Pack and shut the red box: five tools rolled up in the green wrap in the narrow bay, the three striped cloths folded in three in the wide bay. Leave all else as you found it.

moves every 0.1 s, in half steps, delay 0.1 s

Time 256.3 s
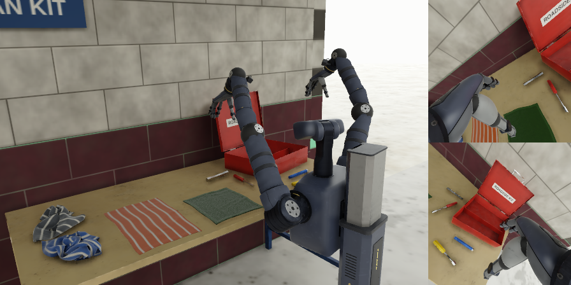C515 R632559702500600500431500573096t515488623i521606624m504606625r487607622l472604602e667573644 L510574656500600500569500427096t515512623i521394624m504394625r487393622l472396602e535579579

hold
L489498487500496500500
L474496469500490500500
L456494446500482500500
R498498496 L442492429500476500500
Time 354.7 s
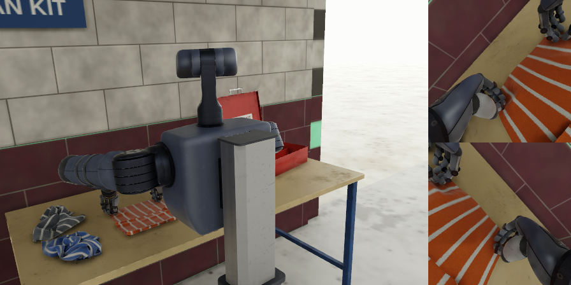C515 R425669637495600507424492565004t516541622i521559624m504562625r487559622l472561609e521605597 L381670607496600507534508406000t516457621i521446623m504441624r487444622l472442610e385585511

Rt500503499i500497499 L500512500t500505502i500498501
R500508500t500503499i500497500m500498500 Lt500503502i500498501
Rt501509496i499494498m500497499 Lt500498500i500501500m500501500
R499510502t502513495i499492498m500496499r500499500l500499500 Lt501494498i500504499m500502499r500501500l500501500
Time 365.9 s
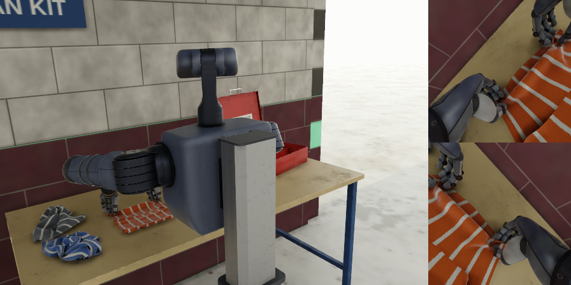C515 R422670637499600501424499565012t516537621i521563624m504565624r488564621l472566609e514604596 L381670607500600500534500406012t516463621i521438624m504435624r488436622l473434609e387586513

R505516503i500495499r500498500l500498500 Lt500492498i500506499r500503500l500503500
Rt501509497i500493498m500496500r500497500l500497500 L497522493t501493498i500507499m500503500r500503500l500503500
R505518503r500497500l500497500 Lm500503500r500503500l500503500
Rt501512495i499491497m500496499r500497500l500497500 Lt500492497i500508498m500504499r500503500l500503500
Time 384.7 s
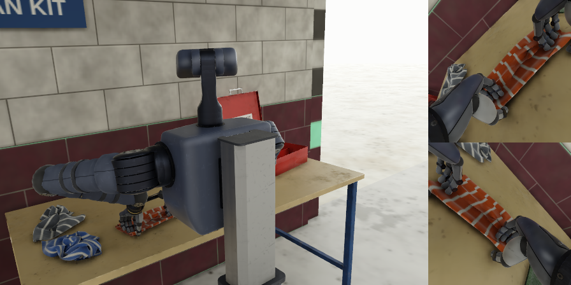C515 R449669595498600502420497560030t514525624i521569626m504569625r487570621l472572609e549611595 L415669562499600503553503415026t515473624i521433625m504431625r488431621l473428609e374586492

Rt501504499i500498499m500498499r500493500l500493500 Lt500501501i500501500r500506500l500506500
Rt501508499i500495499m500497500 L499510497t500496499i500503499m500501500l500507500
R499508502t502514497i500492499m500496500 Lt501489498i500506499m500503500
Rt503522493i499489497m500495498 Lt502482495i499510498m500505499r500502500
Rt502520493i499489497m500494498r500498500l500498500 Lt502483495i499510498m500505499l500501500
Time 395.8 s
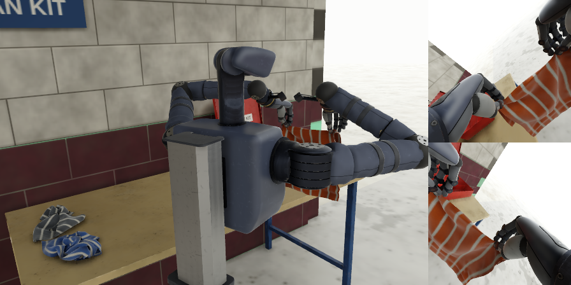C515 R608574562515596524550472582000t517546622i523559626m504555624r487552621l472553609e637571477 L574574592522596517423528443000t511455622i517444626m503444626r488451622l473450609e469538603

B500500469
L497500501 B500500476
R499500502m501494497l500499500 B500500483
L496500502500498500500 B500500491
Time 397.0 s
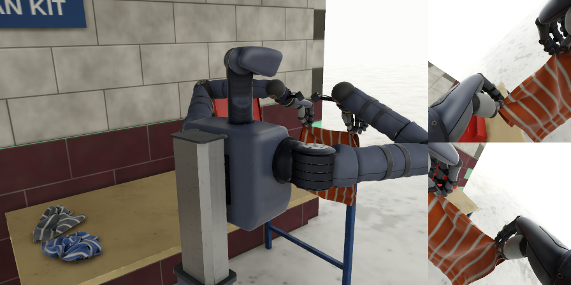C515 R623574556518596522559472576000t515546622i519559626m504554624r487551621l472552609e643571468 L592574590524596515418529451000t512455622i517444626m503444626r488451622l473450609e490538612

B540500501
B544500501
B548500500
B552500501
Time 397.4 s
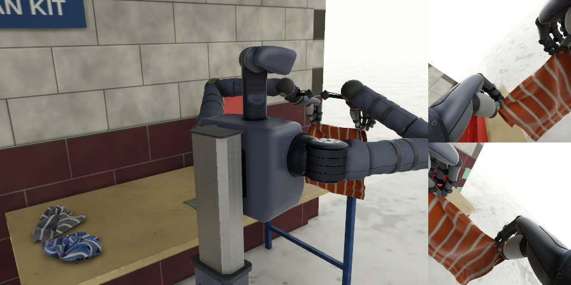C515 R635574568518596522559472576000t515546622i519559626m504554624r487551621l472552609e655571480 L604574601524596515418529451000t512455622i517444626m503444626r488451622l473450609e502538624

B556500501
B560500501
B563500501
B565500501
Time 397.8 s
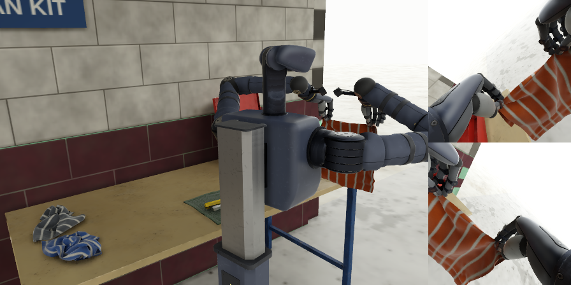C515 R652574585518596522558472576000t515546622i519559626m504554624r487551621l472552609e673571497 L621574618524596515418529451000t512455622i517444626m503444626r488451622l473450609e519538640

B567500501
B569500501
B571500501
B573500501
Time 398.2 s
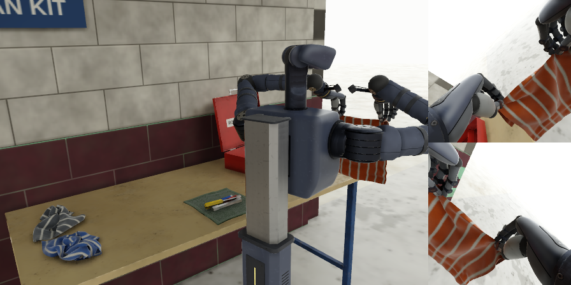C515 R673574605517596522558472576000t515546622i519559626m504554624r487551621l472552609e694571518 L643574639524596515418528450000t512455622i517444626m503444626r488451622l473450609e540538660

B573500501
B573500502
B574500502
B574500501
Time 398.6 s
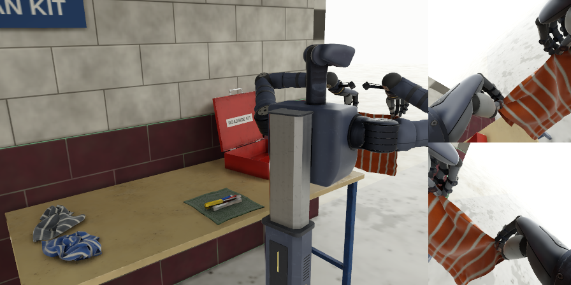C515 R697574628517596522558472576000t515546622i519559626m504554624r487551621l472552609e717571540 L665574662524596515418528450000t512455622i517444626m503444626r488451622l473450609e563538683

B573500501
B571500501
B570500501
B568500501
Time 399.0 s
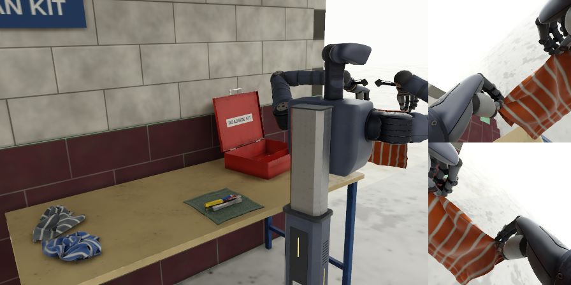C515 R719574651517596522558472577000t515546622i519559626m504554624r487551621l472552609e740571563 L688574684524596515418528450000t512455622i517444626m503444626r488451622l473450609e585538705

B566500501
B563500501
B560500501
L498498499 B557500501
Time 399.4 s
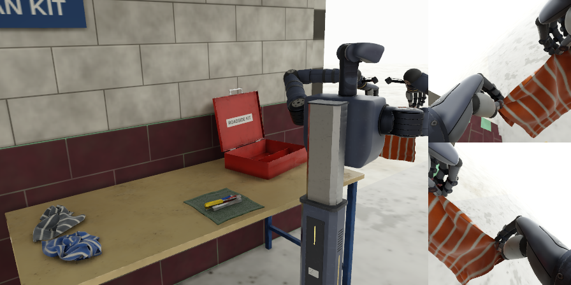C515 R740574671517596522558472577000t515546622i519559626m504554624r487551621l472552609e761571584 L709574705524596515418528450000t512455622i517444626m503444626r488451622l473450609e606538725

B553500501
B549500501
B545500501
B541500501
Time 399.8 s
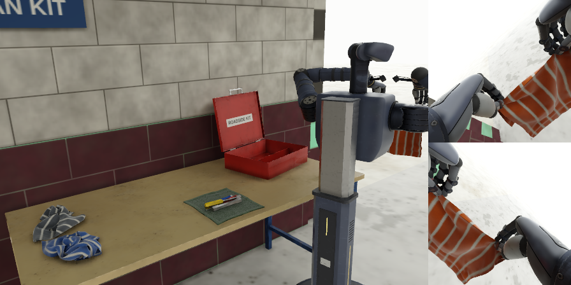C515 R757574688517596522557472577000t515546622i519559626m504554624r487551621l472552609e778571600 L725574721524596515419528449000t512455622i517444626m503444626r488451622l473450609e622538741

B536500501
B532500500
B527500500
B521500500
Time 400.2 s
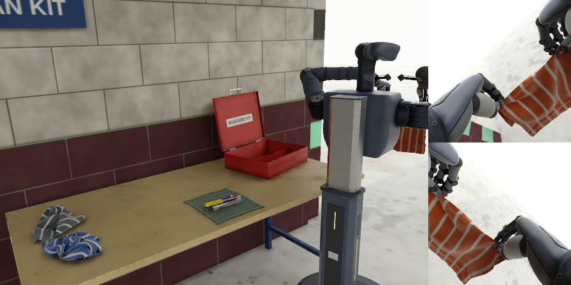C515 R768574700517596522557472577000t515546622i519559626m504554624r487551621l472552609e789571612 L737574733524596515419528449000t512455622i517444626m503444626r488451622l473450609e634538753

B516500500
B511500500
hold
B501500502
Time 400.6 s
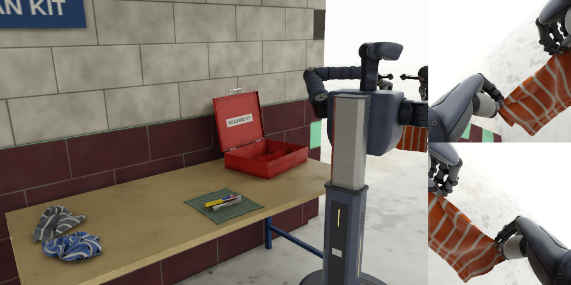C515 R773574705517596522557472577000t515546622i519559626m504554624r487551621l472552609e795571618 L742574738524596515419528449000t512455622i517444626m503444626r488451622l473450609e639538758

B500500507
B500500514
B500500522
L498500503 B500500529
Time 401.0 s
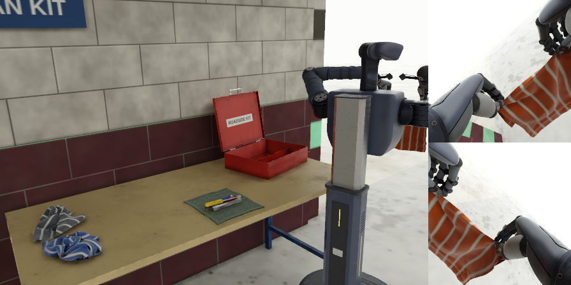C515 R772574707517596523555472578000t515546622i519559626m504554624r487551621l472552609e795571620 L740574740524596516420528448000t512455622i517444626m503444626r488451622l473450609e636538758

R498500503 B500500536
B500500542
Rt503524488 B500500548
L497500501 B500500553
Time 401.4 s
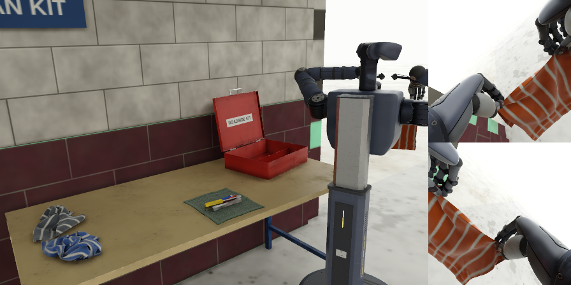C515 R763574719514596525547472584000t515546622i519559626m504554624r487551621l472552609e795571635 L728574748522596518426528439000t512455622i517444626m503444626r488451622l473450609e623538754

B500500558
B500500564
R497500501 L497500501 B500500569
Rr500499500 B500500572
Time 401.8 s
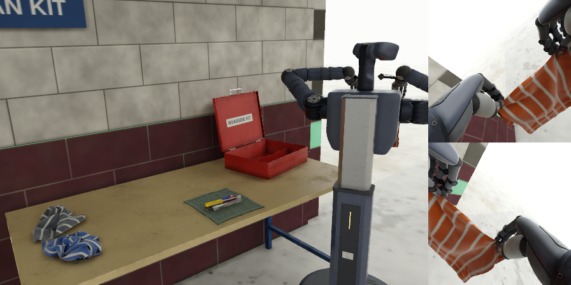C515 R746574735510596527532472591000t515546622i519559626m504554624r487551621l472552609e792571658 L706574757518596522437528427000t512455622i517444626m503444626r488451622l473450609e602538746

B500500575
B500500578
R501498498500498500500 B500500581
L498498499 B500500583
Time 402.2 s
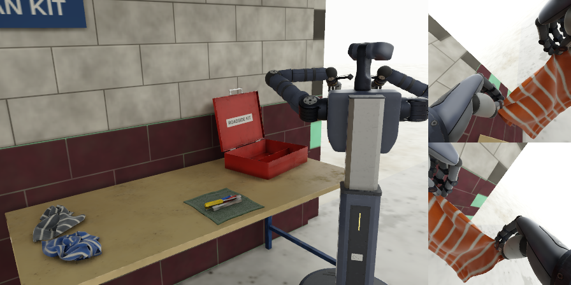C515 R720574752503596528510472595000t515546622i519559626m504555624r487550621l472552609e782571687 L676574764513596525455528415000t512455622i517444626m503444626r488451622l473450609e577538729

B500500584
R498500499 B500500584
B500500584
B500500583
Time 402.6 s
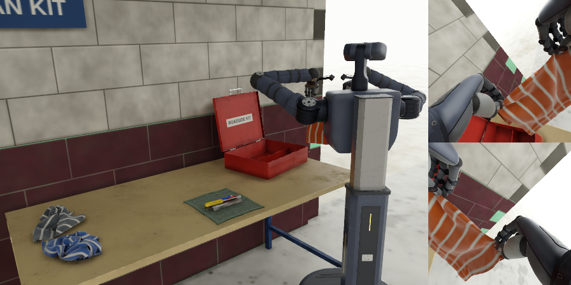C515 R687574762496596528485472595000t515546622i519559626m504555624r487550621l472552609e764571716 L641574763506596528478528407000t512455622i517444626m503444626r488451622l473450609e555538704

B500500582
B500500580
B500500577
B500500574
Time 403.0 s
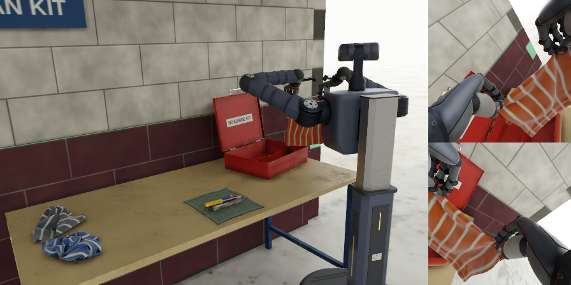C515 R653574765489596526462472588000t515546622i519559626m504555624r487550621l472552609e740572738 L609574754499596528502528404000t512455622i517444626m503444626r488451622l473450609e540538676

B500500570
B500500565
R503500499 B500500560
B501500556
